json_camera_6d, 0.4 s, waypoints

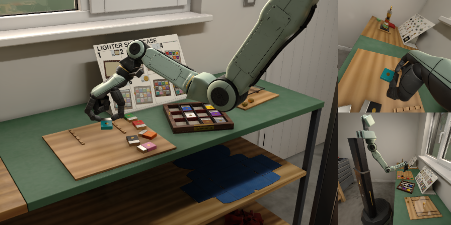R -215 30 1290, 1 97 25, -98 5 -17, 18, tips 23 30 130, 23 81 131, 8 53 76, -14 51 67. Base. Camera 629, 1 -92 -40
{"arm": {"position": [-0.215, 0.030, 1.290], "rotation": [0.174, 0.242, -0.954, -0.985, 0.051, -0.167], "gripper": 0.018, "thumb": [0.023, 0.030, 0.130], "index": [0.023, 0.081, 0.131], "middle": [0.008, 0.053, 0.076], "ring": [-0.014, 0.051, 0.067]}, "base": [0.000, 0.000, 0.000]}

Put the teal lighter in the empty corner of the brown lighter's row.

{"arm": {"position": [-0.084, 0.001, 1.358], "rotation": [0.181, 0.334, -0.925, -0.984, 0.065, -0.168], "gripper": 0.003, "thumb": [0.024, 0.048, 0.122], "index": [0.026, 0.063, 0.122], "middle": [0.008, 0.053, 0.076], "ring": [-0.014, 0.051, 0.068]}, "base": [0.000, 0.000, 0.000]}
